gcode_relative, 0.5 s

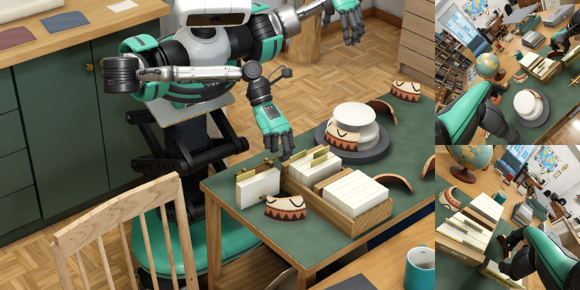R 600 -72 142, 3 -1 -100, 100 -1 3, 30, tips 15 24 124, 24 69 125, 6 69 125, -10 40 63, -21 40 58. L 427 251 323, 0 0 -100, -100 8 0, 96, tips 15 12 123, 21 -106 124, 4 -106 125, -13 -107 122, -28 -104 102. Base. Camera 1819 -1005 1235, -70 43 -57, 53 85 -2

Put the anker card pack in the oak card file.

T1 G91 G1 X-25.2 Y-58.4 Z-15.7 A0.9 B1.5 C0.7 S29.9
T1 M100 (ring) 0.1 -0.3 1.1
T1 M100 (little) -0.4 0.2 1.1
